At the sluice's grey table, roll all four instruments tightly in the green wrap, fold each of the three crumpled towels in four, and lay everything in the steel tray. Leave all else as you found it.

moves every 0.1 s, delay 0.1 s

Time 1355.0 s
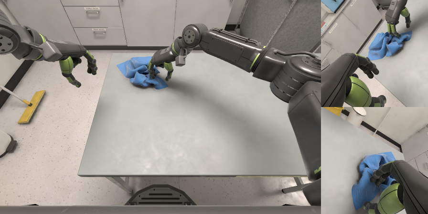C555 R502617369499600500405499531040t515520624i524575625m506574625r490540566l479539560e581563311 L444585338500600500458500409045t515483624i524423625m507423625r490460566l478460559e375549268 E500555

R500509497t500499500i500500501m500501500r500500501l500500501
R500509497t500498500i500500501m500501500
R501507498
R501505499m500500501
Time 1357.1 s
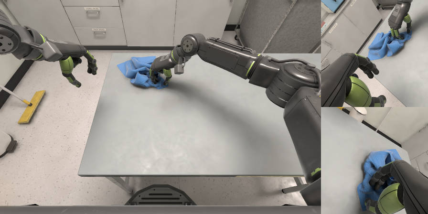C555 R502624368498600501405498531024t515526624i524565625m506565625r490540567l478539559e581567311 L444585338500600500458500409045t515483624i524423625m507423625r490460566l478460559e375549269 E500555

Rt500503500i500495500m500495500
Rt500504500i500495500m500495500
Rt500504500i500495500m500495500
Rt500504500i500496500m500495500
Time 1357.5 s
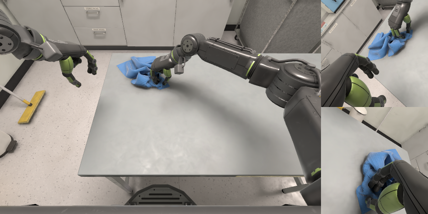C555 R502624368498600501405498531015t515530624i524559625m506559625r490540567l478539559e581567311 L444585338500600500458500409045t515483624i524423625m507423625r490460566l478460559e375549269 E500555

Rt500504500i500496500m500495500
Rt499504500i500496500m500494500
Rt499504500i500496500m500494499
Rt500504500i500496500m500494499
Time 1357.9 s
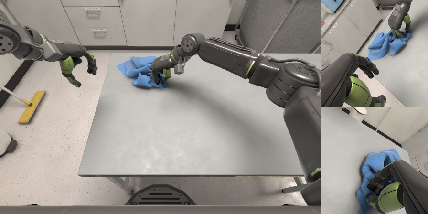C555 R502624368499600501405498531004t515534624i524554625m506553626r490540567l478539559e581567311 L444585338500600500458500409045t515483624i524423625m507423625r490460566l478460559e375549269 E500555

Rt500505500i500496500m500495500
Rt500505500i500496500m500496500
R502503498t500506500i500496500
Rt500504499i500499500e499498501
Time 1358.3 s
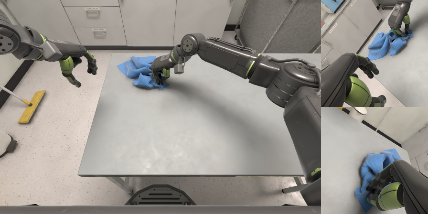C555 R502624368499600501405498531000t515535625i524550626m507549626r490540567l478539559e581567311 L444585338500600500458500409045t515483624i524423625m507423625r490460566l478460559e375549269 E500555

Rt501516495i498494498m499492496r500500498l501500499
Rt502527489i496488495m498487493r500500497l501500497
Rt504533485i495485493m497484490
Rr500500497
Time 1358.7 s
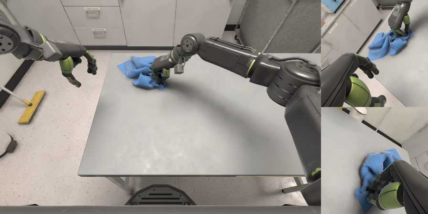C555 R502624368499600501405499531000t515536625i524549625m507549626r490540564l479539557e581566311 L444585338500600500458500409045t515483624i524423625m507423625r490460566l478460559e375549269 E500555

Rm497484491r500500497l501500498
Ri494488495r500500497l501500498
Rr500500497l500500498
Rr500500497l500500498
Rl500500498
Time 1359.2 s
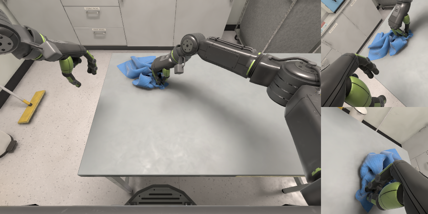C555 R502624368499600501405499531000t515536625i526547625m507549626r490540560l479539554e581566311 L444585338500600500458500409045t515483624i524423625m507423625r490460566l478460559e375549269 E500555

Rr500501497l500501498
hold
Rl500501499
Rr499501499l500501499
hold
Rr499501499l500501499
Rr500502499
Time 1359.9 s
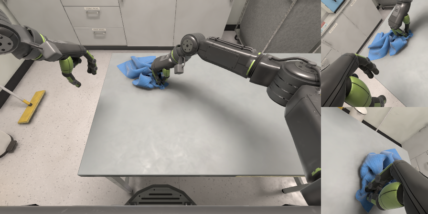C555 R502624368499600501405499531000t515536625i526547625m507549626r490542556l478542551e581566311 L444585338500600500458500409045t515483624i524423625m507423625r490460566l478460559e375549269 E500555

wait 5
R502498498
R502493498
R501489499
R501486499
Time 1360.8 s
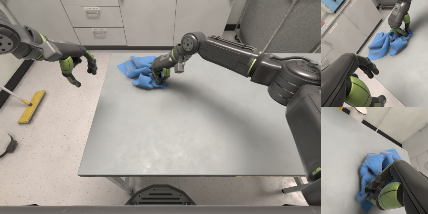C555 R502622368499600500405499531000t515536625i526547625m507549626r490543556l478542551e581565311 L444585338500600500458500409045t515483624i524423625m507423625r490460566l478460559e375549268 E500555

R501486499
R501487499
R501488499
R501488499
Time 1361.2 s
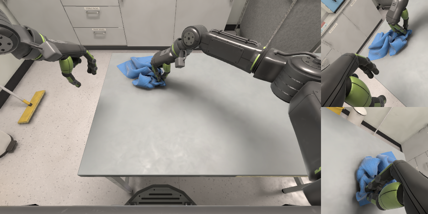C555 R502617368499600500405499531000t515537625i526547625m507549626r490543556l478542551e582563311 L444585338500600500458500409045t515483624i524423625m507423625r490460566l478460559e375549268 E500555

R500492499
hold
hold
hold
R502495498
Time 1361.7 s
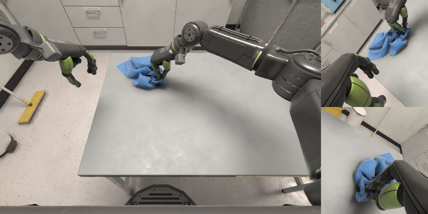C555 R502615368499600500405499531000t515537625i526547625m507549626r490543556l478542551e582562312 L444585338500600500458500409045t515483624i524423625m507423625r490460566l478460559e375549268 E500555

R502489498500501500500
R502481497500503500500
R502474496500504500500e504483501
R503467496500505500500e507479499
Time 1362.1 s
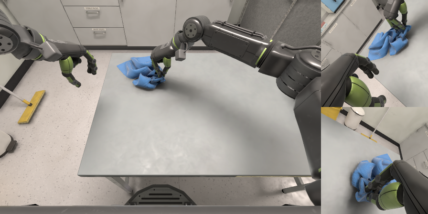C555 R503609367500600500406499534000t515537625i526547625m507549626r490543556l478542551e583559311 L444585338500600500458500409045t515483624i524423625m507423625r490460566l478460559e375549268 E500555

R503463496500506500500e506478499
R503461495500506500500
R503461495500506500500
R504461495499506500500
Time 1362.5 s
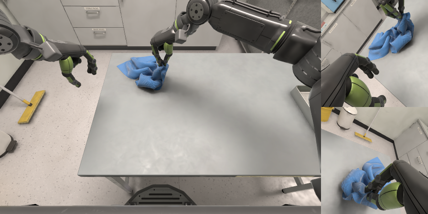C555 R504594366500600501409500542000t515537625i526547625m507549626r490543556l478542551e586550311 L444585338500600500458500409045t515483624i524423625m507423625r490460566l478460559e375549268 E500555

R504460495499506500500
R504459493500507500500e505476495
R505459492500507500500e504476495
R507459490500508500500e504475494
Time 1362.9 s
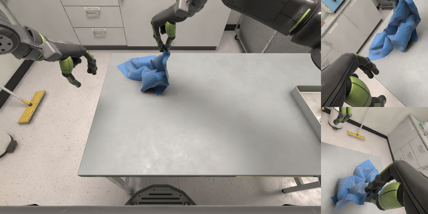C555 R505577364500600500414500551000t515537625i526547625m507549626r490543556l478542551e588541309 L444585338500600500458500409045t515483624i524423625m507423625r490460566l478460559e375549268 E500555

R508458489500509500500
R508457489500509500500
R508457488500509500500
R508457488499509500500
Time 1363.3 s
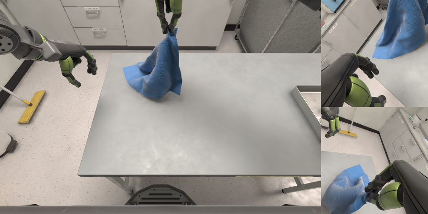C555 R508559360500600500422500562000t515537625i526547625m507549626r490543556l478542551e590530306 L444585338500600500458500409045t515483624i524423625m507423625r490460566l478460559e375549268 E500555

R508457488499509500500e501475490
R508458488500509500500e500475489
R509457488500509500500e499476489
R509458488500509500500
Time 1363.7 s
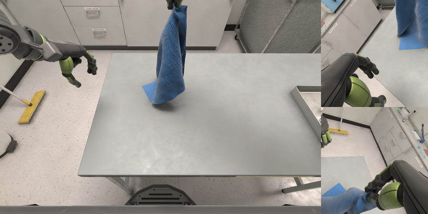C555 R511540355500600500431500572000t515537625i526547625m507549626r490543556l478542551e590519302 L444585338500600500458500409045t515483624i524423625m507423625r490460566l478460559e375549268 E500555

R508458488500508500500
R507460488500508500500
R507461489500509500500t504532486
R507462489500508500500
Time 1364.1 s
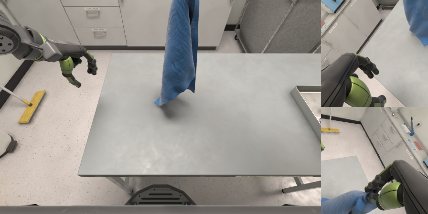C555 R514523351500600500441500581000t515537625i526547625m507549626r490543556l478542551e589510298 L444585338500600500458500409045t515483624i524423625m507423625r490460566l478460559e375549269 E500555

R507462489500508500500e490478488
R507463489500508500500e489478487
R507463489500508500500e487480488
R507463489500508500500e485481488
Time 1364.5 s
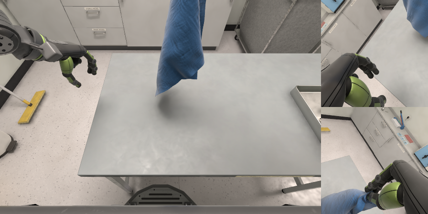C555 R517507347500600500452500588000t515537625i526547625m507549626r490543556l478542551e585501293 L444585338500600500458500409045t515483624i524423625m507423625r490460566l478460559e375549269 E500555

R507464490500508500500e484481488
R506468491500507500500
R505473492500506500500
R505481494500504500500
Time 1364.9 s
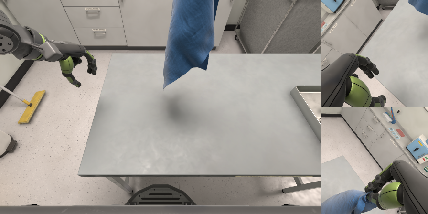C555 R519492343500600500462500593000t515538625i526547625m507549627r490543556l478542551e578493288 L444585338500600500458500409045t515483624i524423625m507423625r490460566l478460559e375549269 E500555

R504487495500503500500
hold
hold
R501499499
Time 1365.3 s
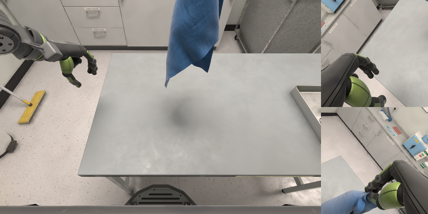C555 R520488342500600500466500594000t515538625i526547625m507549627r490543556l478542551e575490286 L444585338500600500458500409045t515483624i524423625m507423625r490460566l478460559e375549269 E500555

R501499499
E500498
E500484
E500462
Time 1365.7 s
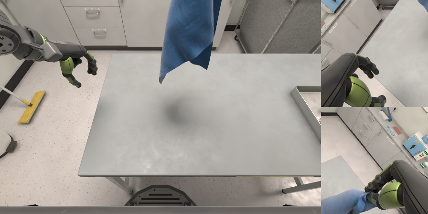C555 R520488342500600500466500594000t515538625i526547625m507549627r490543556l478542551e574490286 L444585338500600500458500409045t515483624i524423625m507423625r490460566l478460559e375549269 E500555

E500447
E500452
hold
hold
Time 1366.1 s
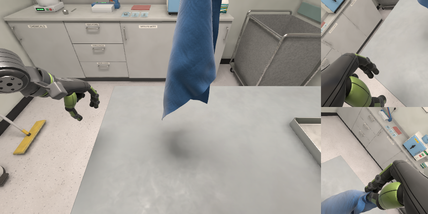C544 R520491340500600500466500594000t515538625i526547625m507549627r490543556l478542551e574494283 L444589335500600500458500409045t515483624i524423625m507423625r490460566l478460559e375553266 E500544

hold
hold
hold
hold
